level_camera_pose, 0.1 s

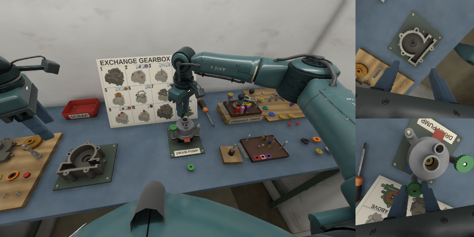R 20 377 424, 0 100 0, -65 0 -76, 26. L -340 268 242, 0 100 1, 55 1 -83, 58. Base. Head -9 45. Camera 1354, 0 70 71, 100 0 0
R505594356500600500435500424026 L415567310500600501555501417058 B500500500 E500500

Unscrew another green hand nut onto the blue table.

R505595356500600499414499449041 L415567311
